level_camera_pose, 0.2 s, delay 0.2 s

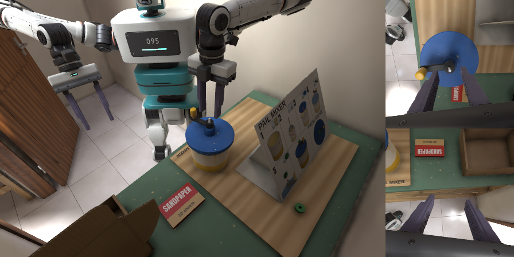R -330 397 460, 23 91 -36, -85 0 -53, 64. L 26 394 480, -4 100 -5, 79 0 -61, 46. Camera 657, -5 70 71, 100 7 0
R417599365523591464415500447064 L507599370496600495579500439046

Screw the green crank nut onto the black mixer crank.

L507593370496600495578500438046
